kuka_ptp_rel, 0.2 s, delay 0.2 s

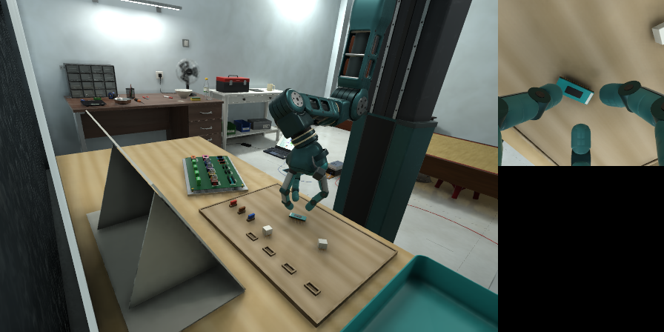R joints -15 -3 102 38 -111 75, 314 125 66, 4 0 -100, 64 -77 2, 38, tips 0 -27 153, 24 14 152, -23 14 152. Torso joints 801. Base. Camera 681 582 400, -40 -83 -39, -91 41 7

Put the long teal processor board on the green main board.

PTP_REL {A1 -0.42, A2 0.00, A3 -0.12, A4 -0.47, A5 0.04, A6 -0.10}
GRIP(37.6)
